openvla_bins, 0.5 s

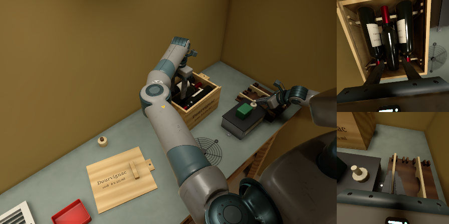R 470 -51 1332, -46 10 88, 75 -49 44, 7. L 45 -96 1207, -2 71 71, 71 51 -49, 63. Base. Camera 989, -2 -68 -73

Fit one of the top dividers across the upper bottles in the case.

128 128 128 128 128 128 1 127 122 121 128 128 128 126 128 128 128
